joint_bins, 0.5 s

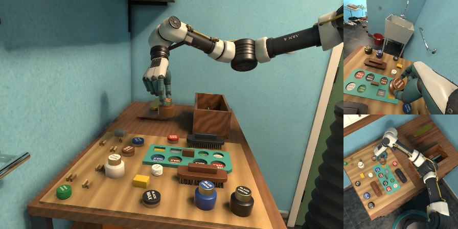R joints 27 64 74 94 -91 -37, 437 -525 196, -15 22 -96, 83 55 0, 18, tips 15 24 124, 15 69 125, 7 45 63, -10 43 56, -22 42 51. Torso joints 385. Base. Camera 874 57 395, -59 -74 -32, -79 61 5

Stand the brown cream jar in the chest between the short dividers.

137 119 122 117 121 127 7 128 128 128 128 128 128 128 128 128 128 128 128 128 128 128 128 34 146 81
